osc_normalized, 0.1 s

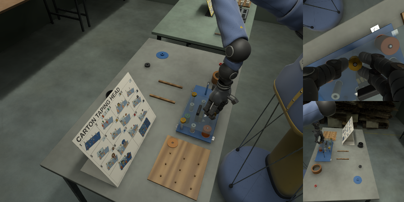R 499 48 98, 0 0 -100, 76 65 0, 16, tips 0 -20 176, 15 19 178, -15 18 178. Base. Camera 760 756 903, 5 -69 -73, -100 -8 0

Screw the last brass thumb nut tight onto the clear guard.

[0.000, 0.000, 0.000, 0.000, 0.000, 0.015, 0.97, 0.000, -0.038, 0.012, 0.000, 0.031, 0.012, 0.000, 0.031, 0.012, 0.000, 0.000, 0.000]
